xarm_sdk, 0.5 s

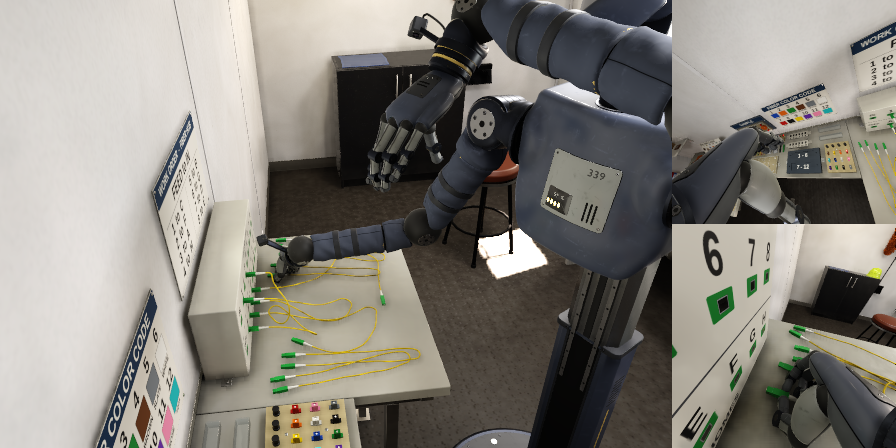R 423 -660 898, 35 -25 -90, -57 -82 1, 0, tips 18 35 105, 19 56 107, 6 43 71, -10 40 63, -21 39 57. L 433 -85 1471, 0 0 -100, -100 0 0, 96, tips 15 12 123, 21 -106 124, 4 -106 125, -13 -107 122, -28 -104 102. Base. Camera 863 419 1787, -44 -73 -53, -84 54 -5
right.set_servo_cartesian([423.2, -660.0, 897.7, 179.7, -25.7, -34.8])
right.set_gripper_position(0)
right.move_thumb(18.0, 35.1, 105.2)
right.move_index(18.7, 56.0, 107.1)
right.move_middle(6.1, 43.4, 71.2)
right.move_ring(-10.1, 40.0, 63.2)
right.move_little(-21.1, 39.5, 56.7)
left.set_servo_cartesian([433.1, -85.5, 1471.1, 179.9, 0.0, -90.0])
left.set_gripper_position(850)
left.move_thumb(15.1, 12.0, 123.1)
left.move_index(21.1, -105.7, 124.2)
left.move_middle(4.0, -106.2, 125.3)
left.move_ring(-12.5, -106.9, 121.6)
left.move_little(-28.1, -104.4, 102.2)
base.move(0.0, 0.0, 0.0)

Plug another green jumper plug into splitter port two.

right.set_servo_cartesian([423.3, -659.9, 897.8, 179.7, -25.7, -34.8])
right.set_gripper_position(4)
right.move_thumb(18.6, 42.4, 102.8)
right.move_index(20.2, 48.5, 104.0)
right.move_middle(6.2, 43.5, 66.4)
right.move_ring(-10.0, 40.1, 58.7)
right.move_little(-20.9, 39.9, 53.7)
left.set_servo_cartesian([432.9, -85.2, 1471.1, 179.9, 0.0, -90.0])
base.move(0.3, 0.0, 0.0)
